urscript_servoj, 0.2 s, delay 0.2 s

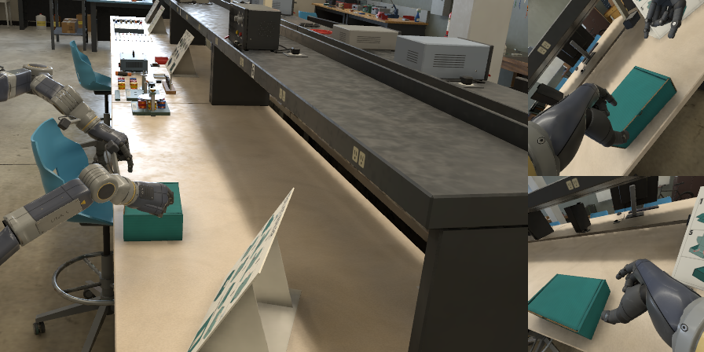R joints 61 42 -72 102 61 -52 42, 539 -108 1031, 10 76 -64, 100 -8 6, 49, tips 15 3 125, 15 91 126, 6 44 74, -10 40 66, -22 39 60. L joints 59 86 -95 125 45 -60 54, 459 137 1039, 18 0 -98, -91 37 -17, 38, tips 15 -10 124, 15 -83 126, 6 -44 74, -10 -40 66, -21 -39 59. Torso joints 630. Base. Camera 415 -1544 1623, 26 91 -33, 97 -25 7
servoj([1.0623, 0.7385, -1.2553, 1.7886, 1.0568, -0.9072, 0.7359]) # right
rq_move(124) # right
set_thumb([0.015, 0.003, 0.125]) # right
set_index([0.015, 0.091, 0.126]) # right
set_middle([0.006, 0.044, 0.074]) # right
set_ring([-0.010, 0.040, 0.066]) # right
set_little([-0.022, 0.039, 0.060]) # right
servoj([1.0264, 1.4950, -1.6497, 2.1763, 0.7845, -1.0412, 0.9448]) # left
rq_move(154) # left
set_thumb([0.015, -0.010, 0.124]) # left
set_index([0.015, -0.083, 0.126]) # left
set_middle([0.006, -0.044, 0.074]) # left
set_ring([-0.010, -0.040, 0.066]) # left
set_little([-0.021, -0.039, 0.059]) # left
set_torso([0.630])
set_base([0.000, 0.000, 0.0000])

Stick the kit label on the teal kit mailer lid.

servoj([1.1030, 0.7300, -1.2634, 1.8380, 1.0531, -0.9194, 0.7140]) # right
rq_move(131) # right
set_thumb([0.015, 0.007, 0.125]) # right
set_index([0.015, 0.090, 0.126]) # right
set_ring([-0.010, 0.040, 0.065]) # right
set_little([-0.021, 0.039, 0.060]) # right
servoj([1.0290, 1.4957, -1.6486, 2.1816, 0.7842, -1.0437, 0.9464]) # left
rq_move(164) # left
set_thumb([0.015, -0.014, 0.124]) # left
set_index([0.015, -0.079, 0.126]) # left
set_middle([0.006, -0.044, 0.075]) # left
set_little([-0.021, -0.040, 0.059]) # left
